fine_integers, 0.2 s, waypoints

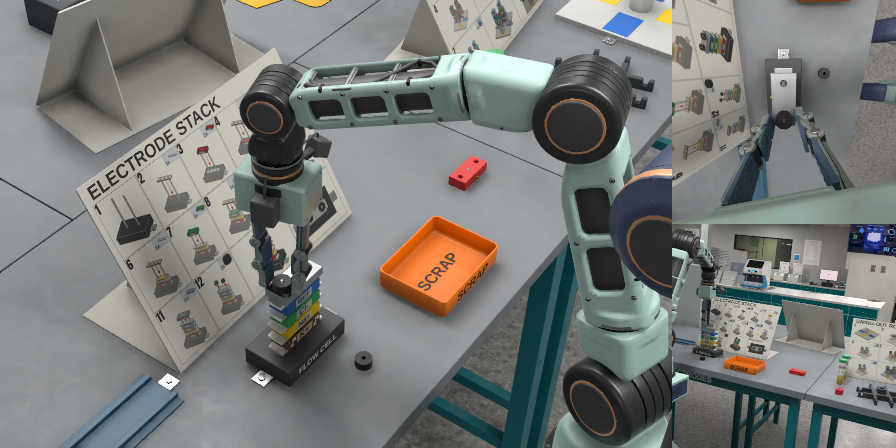R 481 79 166, 0 0 -100, -97 -24 0, 34. Base. Camera -180 880 1182, 43 -61 -67, -81 -59 1
48122,7897,16573,24734,-19293,8,3375,0,0,0

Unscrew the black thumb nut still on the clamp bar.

48063,7978,16573,19440,-24619,-10,3379,0,6,-1
